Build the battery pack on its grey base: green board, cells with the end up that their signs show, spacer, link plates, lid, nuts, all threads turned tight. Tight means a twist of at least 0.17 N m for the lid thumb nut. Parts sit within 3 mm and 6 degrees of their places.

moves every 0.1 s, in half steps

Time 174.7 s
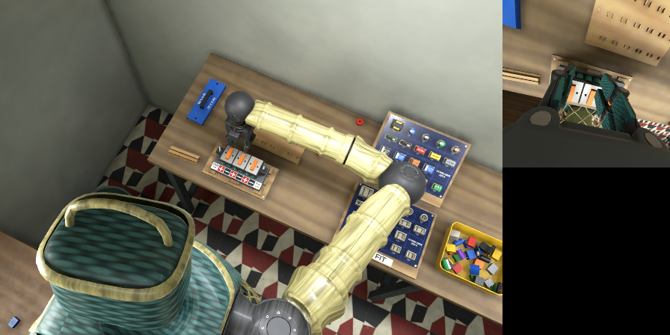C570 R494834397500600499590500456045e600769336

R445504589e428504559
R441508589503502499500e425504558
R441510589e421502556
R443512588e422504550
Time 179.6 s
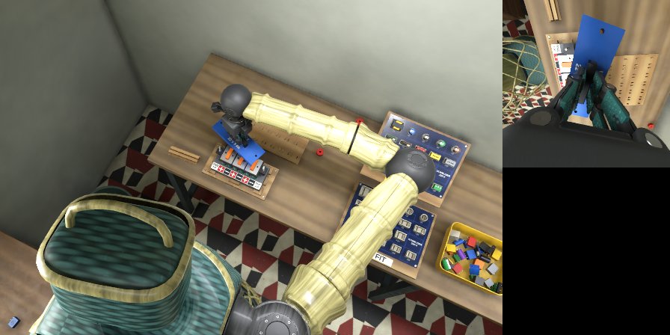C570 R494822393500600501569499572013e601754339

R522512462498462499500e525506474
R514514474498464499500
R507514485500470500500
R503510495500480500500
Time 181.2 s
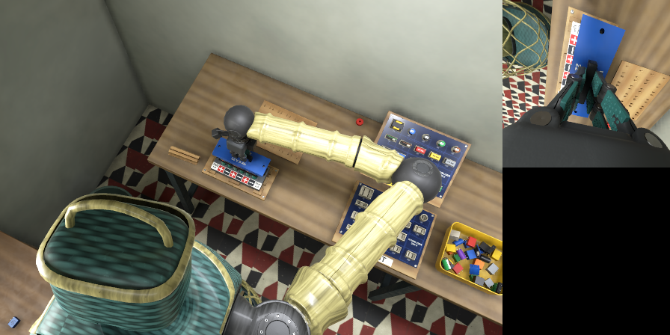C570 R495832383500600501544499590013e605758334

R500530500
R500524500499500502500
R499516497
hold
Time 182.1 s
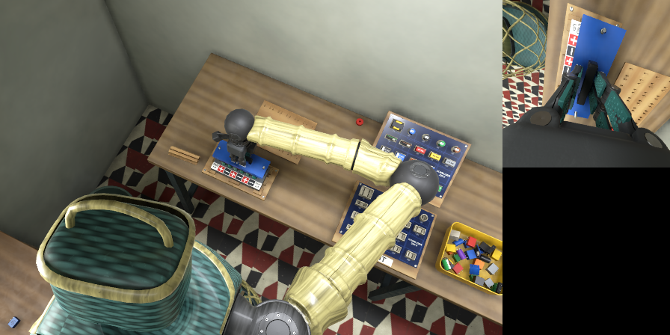C570 R495836383500600500544500590024e604761334

R500500500
R502488501
R504470502
R518462504500494500500
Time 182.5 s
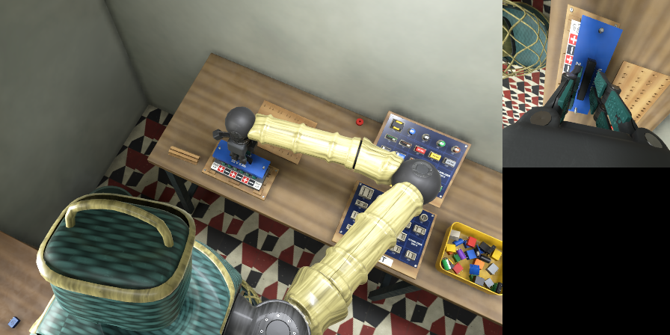C570 R496832383500600500543500590024e605759334

R547466509500486500500
R572478511498480499522e543474460
R586494514498472499500e548486449
R593508519500466500500
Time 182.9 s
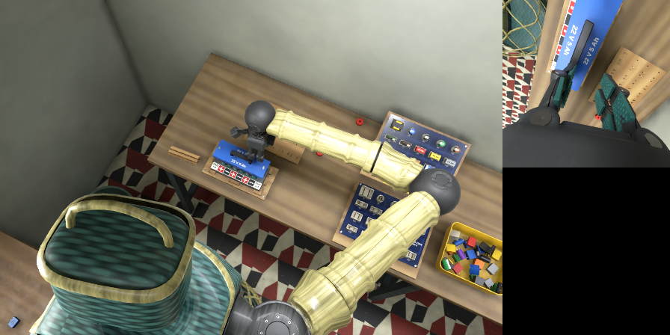C570 R512829386500600500526500596046e613754326

R595514520500466500500
R595520518500468500500
R596526516500470500500e539496445
R598528517501470498500e533502449
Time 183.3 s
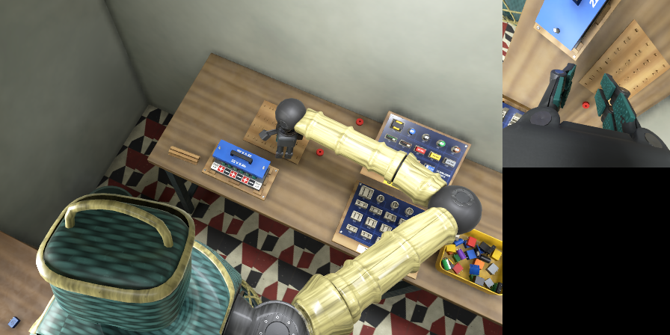C570 R530833389499600500505500600046e622752314

R595532518501470498500e527500455
R594534517500470500500e524502458
R590538515500468500500e520506463
R585540516501468498500
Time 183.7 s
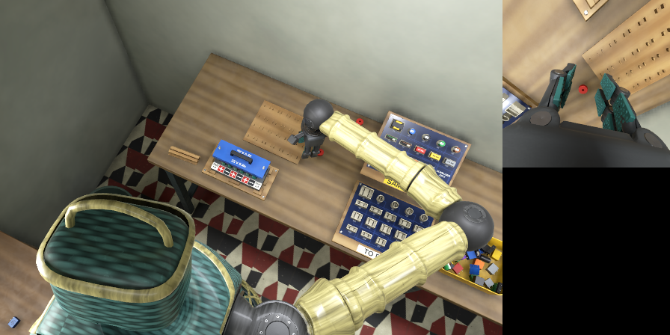C570 R551840393499600500482500598046e628752305

R576544516501470498500
R560542513501478498500
R539538507
R521526503
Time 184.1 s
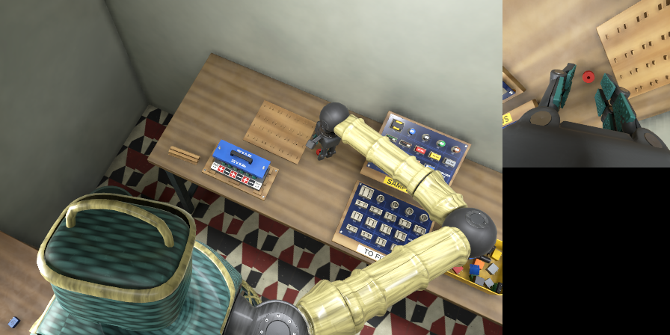C570 R565850396500600500467500594046e629754301

R506512501500500500500
hold
hold
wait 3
R496498498
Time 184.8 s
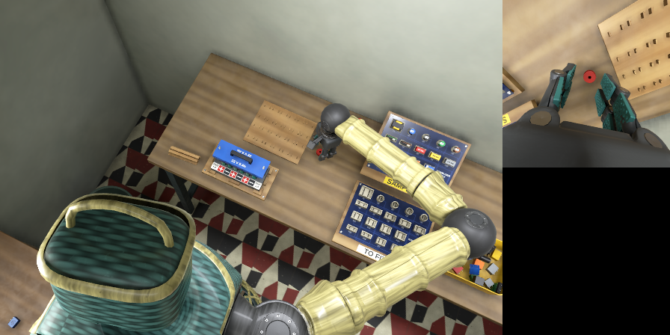C570 R565851396500600500467500594046e629754301

hold
hold
hold
R499516506
R499530513500500500494e490522511
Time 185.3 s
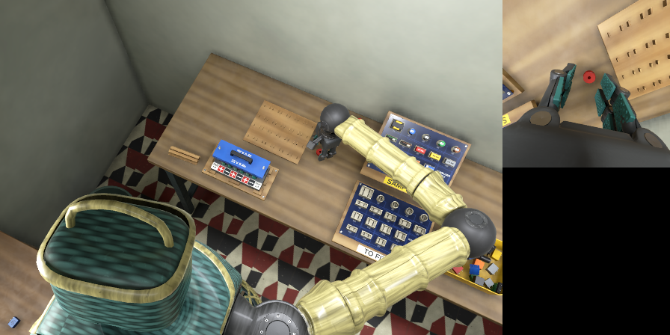C570 R565852396500600500467500594046e629755302

R497536512
R499530506
R499526502
R500522500
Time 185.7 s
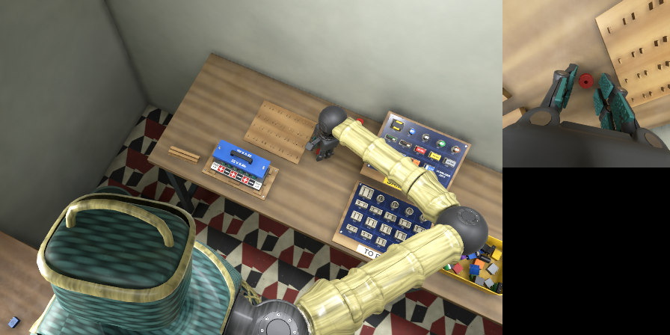C570 R565859398500600500467500594040e627759304

R498514499
hold
hold
R500500500500500500460
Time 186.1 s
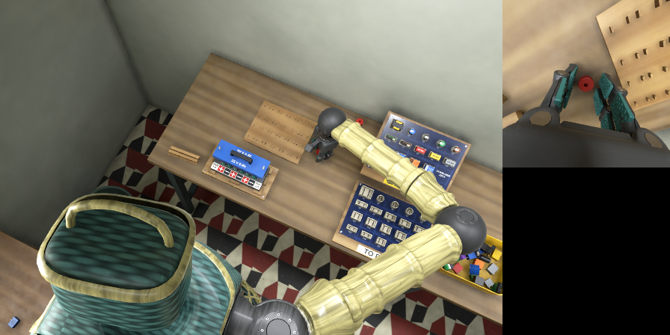C570 R565861397500600500467500594040e627759304

hold
hold
R498498499
hold
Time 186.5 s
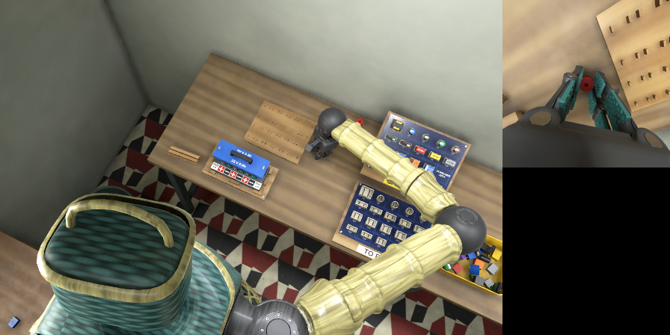C570 R565861397500600500467500594021e627759304

hold
hold
R497490501500494500500
R496480500500486500500
R493478497500476500500
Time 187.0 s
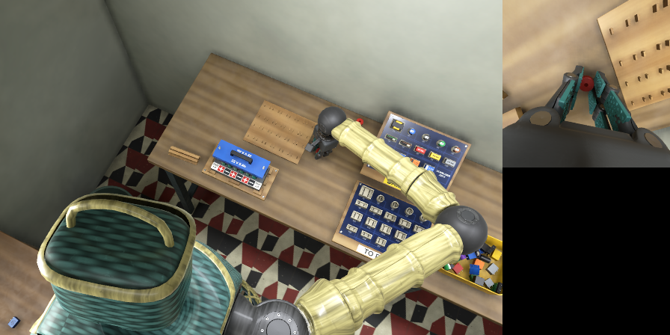C570 R565860397500600500464500593021e627758304

R489480495500466500500
R483480494500462500500e503490499
R477478492500462500500e502490501
R470476488500462500500e500488504
